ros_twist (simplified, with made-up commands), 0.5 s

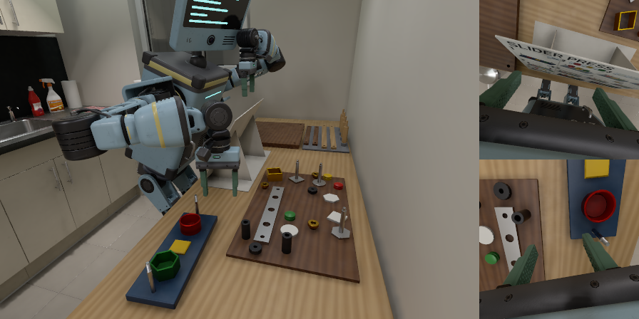R 347 -451 125, 2 -7 -100, -98 -22 0, 69. L 289 76 312, 0 0 -100, 0 -100 0, 110. Base. Camera 583 -1018 478, -28 88 -39, 96 29 -3

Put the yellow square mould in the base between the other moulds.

right_twist: {linear: {x: 0.069, y: 0.223, z: 0.022}, angular: {x: 0.19, y: 0.05, z: 0.19}}
right_gripper: {position: 0.069}
left_twist: {linear: {x: 0.000, y: 0.000, z: 0.000}, angular: {x: 0.00, y: 0.00, z: 0.00}}
left_gripper: {position: 0.110}
cmd_vel: {linear: {x: 0.000, y: 0.000}, angular: {z: 0.000}}
